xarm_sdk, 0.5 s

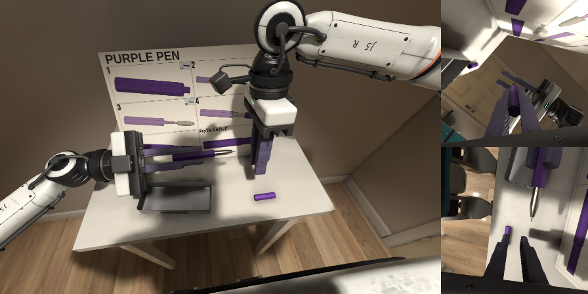R 356 -126 103, -22 0 -98, 98 0 -22, 22. L 380 8 131, 0 -100 0, 78 0 62, 15. Base. Head -8 50. Camera 146 -11 433, 64 -9 -77, -14 -99 0
right.set_servo_cartesian([356.5, -126.4, 103.3, -167.5, 0.1, 90.2])
right.set_gripper_position(145)
left.set_servo_cartesian([379.7, 7.7, 131.2, 90.1, 51.5, 0.1])
left.set_gripper_position(102)
base.move(0.0, 0.0, 0.0)
head.move(-8.0, 50.1)

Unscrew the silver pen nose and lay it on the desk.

right.set_servo_cartesian([381.6, -91.6, 136.6, -158.2, 0.0, 90.6])
left.set_servo_cartesian([379.7, 7.8, 131.0, 90.2, 24.4, 0.2])
left.set_gripper_position(56)
